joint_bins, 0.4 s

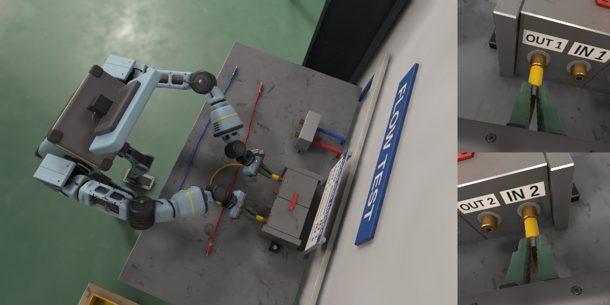R joints 133 6 -122 64 -125 44 86, 778 -58 67, 82 1 -57, 1 -100 0, 10. L joints 134 18 -123 71 -128 42 83, 779 143 67, 82 1 -58, 0 -100 0, 10. Torso joints 348. Base. Camera 756 -494 1737, -10 37 -93, 93 37 5

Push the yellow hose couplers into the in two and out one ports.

129 128 129 129 128 129 128 0 130 127 126 129 129 128 130 0 127 128 128 128
